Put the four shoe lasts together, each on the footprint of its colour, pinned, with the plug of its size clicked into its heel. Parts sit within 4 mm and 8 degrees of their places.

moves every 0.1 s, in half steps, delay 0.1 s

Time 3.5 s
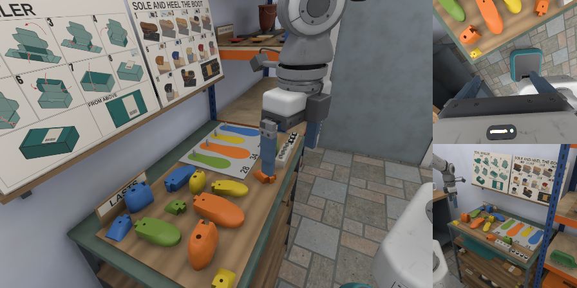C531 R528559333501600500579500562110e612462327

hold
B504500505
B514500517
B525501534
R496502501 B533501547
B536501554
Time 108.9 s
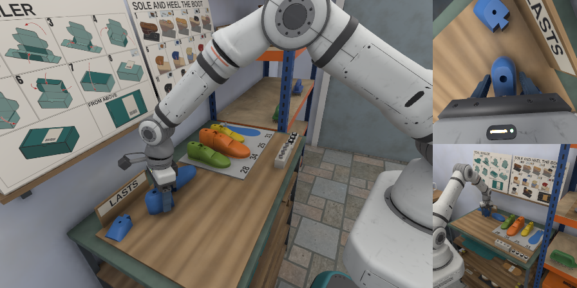C531 R452619370489599492449501586064e530503358

hold
R500498500501500502460
R500498500500500500460
R502500499500500500460
R500500500500500500460
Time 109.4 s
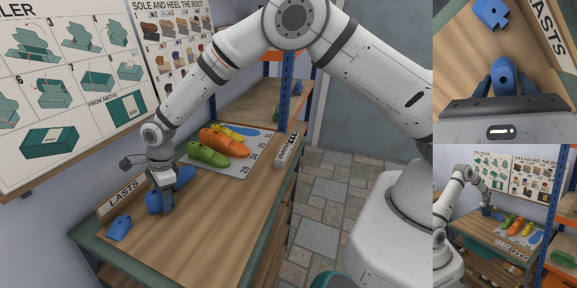C531 R452620370489599493449501586057e530504358

R500500500500500500460
R500500500500500500490
R500500500500500500490
R500500500500500500490
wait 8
R501484502
R503466505
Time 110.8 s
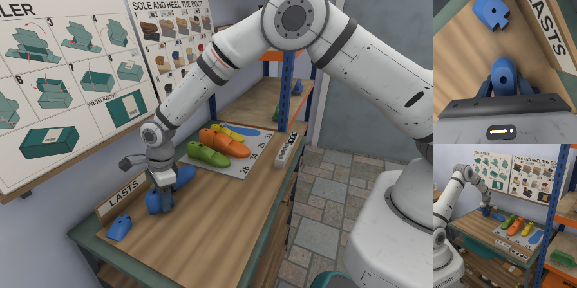C531 R452620370489599493449501586049e530504358

R515438519500506500500
R530420537498512501500
R549426561498518501500
R561444579500522500500
R570462588502526499500
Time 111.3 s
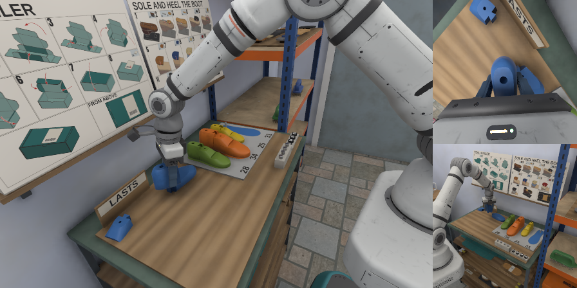C531 R460603381487599493458501591049e539493361

R573474593502528499500
R572482596500528500500
R572486599500528500500
R569490601500528500500
R564490601500528500500
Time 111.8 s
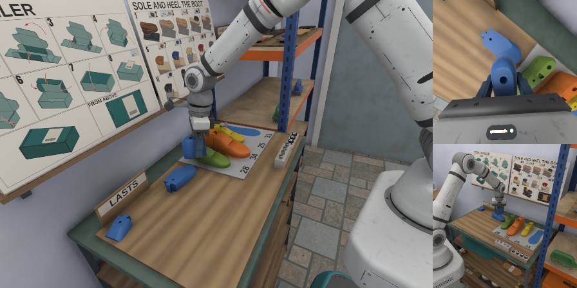C531 R479597407486599497483501599049e552485370

R558492606501528497500
R553492609502528499500
R548494613500528500500
R542494614500528500500
R536498616500528500500
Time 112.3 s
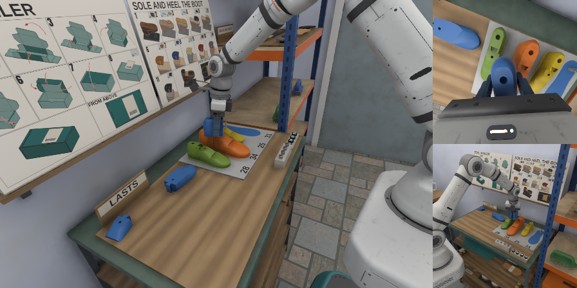C531 R494596436486599500509502600049e560486383

R529498618502526499500
R527500617502526499500
R527502617501528502500
R525508618501528502500
R524518614502526499500
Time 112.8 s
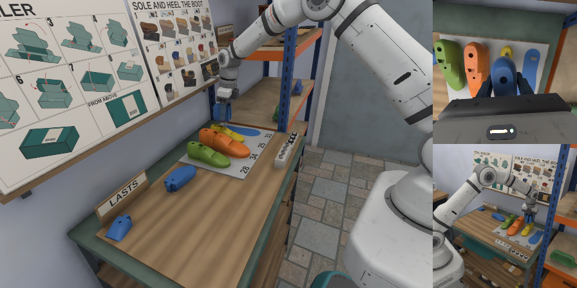C531 R501596469487599503535502594049e561496399

R519536596502520499500
R514550570501516502500
R509548538
R502536511
R499518498502500499500
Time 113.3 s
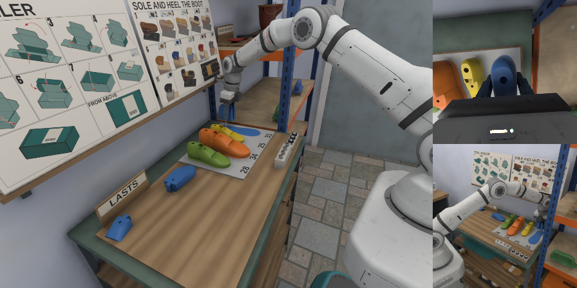C531 R505607488487599505548501588049e561513413

hold
hold
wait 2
R502504499
R502510499
R500518500
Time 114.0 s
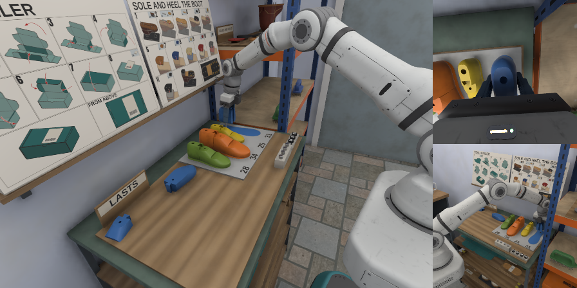C531 R505609488488599506548501588049e560514413

R500526500
R500530500
R500530500
R500522500
R500514500
